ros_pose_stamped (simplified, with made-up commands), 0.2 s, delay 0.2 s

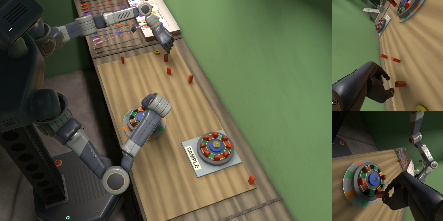R 468 -144 926, 33 11 -94, -32 95 0, 1, tips 15 36 124, 16 60 125, 6 45 63, -10 43 56, -22 42 51. L 666 257 895, 34 7 -94, -18 98 0, 13, tips 15 -27 124, 15 -67 125, 6 -43 74, -10 -40 66, -21 -39 59. Base. Camera 221 -947 2011, 21 58 -79, 94 -34 0
right_pose: {position: {x: 0.4680, y: -0.1439, z: 0.9260}, orientation: {x: -0.159, y: 0.971, z: 0.029, w: 0.176}}
right_gripper: {position: 0.0014}
right_thumb: {thumb_x: 0.0154, thumb_y: 0.0358, thumb_z: 0.1241}
right_index: {index_x: 0.0159, index_y: 0.0597, index_z: 0.1252}
right_middle: {middle_x: 0.0063, middle_y: 0.0447, middle_z: 0.0630}
right_ring: {ring_x: -0.0102, ring_y: 0.0428, ring_z: 0.0556}
right_little: {little_x: -0.0219, little_y: 0.0417, little_z: 0.0509}
left_pose: {position: {x: 0.6663, y: 0.2568, z: 0.8954}, orientation: {x: -0.089, y: 0.981, z: 0.018, w: 0.173}}
left_gripper: {position: 0.0126}
left_thumb: {thumb_x: 0.0148, thumb_y: -0.0273, thumb_z: 0.1241}
left_index: {index_x: 0.0153, index_y: -0.0667, index_z: 0.1252}
left_middle: {middle_x: 0.0059, middle_y: -0.0430, middle_z: 0.0739}
left_ring: {ring_x: -0.0099, ring_y: -0.0404, ring_z: 0.0661}
left_little: {little_x: -0.0211, little_y: -0.0388, little_z: 0.0594}
base: {forward: 0.0000, left: 0.0000, turn_left: 0.000}

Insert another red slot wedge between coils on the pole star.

right_pose: {position: {x: 0.4451, y: -0.1571, z: 0.9153}, orientation: {x: -0.189, y: 0.967, z: 0.033, w: 0.169}}
right_gripper: {position: 0.0000}
right_thumb: {thumb_x: 0.0170, thumb_y: 0.0474, thumb_z: 0.1206}
right_index: {index_x: 0.0176, index_y: 0.0485, index_z: 0.1215}
right_middle: {middle_x: 0.0063, middle_y: 0.0448, middle_z: 0.0634}
right_ring: {ring_x: -0.0106, ring_y: 0.0434, ring_z: 0.0553}
right_little: {little_x: -0.0215, little_y: 0.0417, little_z: 0.0508}
left_pose: {position: {x: 0.6666, y: 0.2569, z: 0.8952}, orientation: {x: -0.089, y: 0.981, z: 0.017, w: 0.173}}
left_gripper: {position: 0.0124}
left_thumb: {thumb_x: 0.0148, thumb_y: -0.0274, thumb_z: 0.1240}
left_index: {index_x: 0.0148, index_y: -0.0670, index_z: 0.1251}
left_middle: {middle_x: 0.0057, middle_y: -0.0436, middle_z: 0.0735}
left_ring: {ring_x: -0.0099, ring_y: -0.0406, ring_z: 0.0661}
left_little: {little_x: -0.0216, little_y: -0.0388, little_z: 0.0595}
